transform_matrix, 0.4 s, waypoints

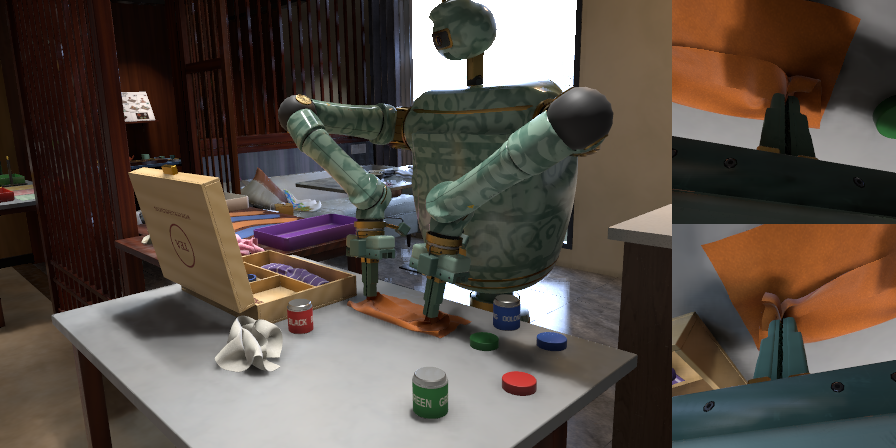R 395 -40 38, 14 11 -98, 1 99 11, 2. L 389 131 37, 15 -11 -98, 1 99 -11, 2. Base. Camera 1170 835 437, -61 -77 -21, -78 63 -5
right matrix: -0.990 0.012 0.144 0.395 0.028 0.994 0.109 -0.040 -0.142 0.112 -0.984 0.038; gripper: 0.002
left matrix: -0.989 0.005 0.150 0.389 -0.011 0.994 -0.107 0.131 -0.150 -0.107 -0.983 0.037; gripper: 0.002
base: 0.000 0.000 0.000

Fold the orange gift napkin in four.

right matrix: -0.995 0.008 0.104 0.384 0.019 0.994 0.111 -0.039 -0.102 0.112 -0.988 0.028; gripper: 0.004
left matrix: -0.994 0.009 0.111 0.379 -0.002 0.994 -0.107 0.131 -0.111 -0.107 -0.988 0.027; gripper: 0.004
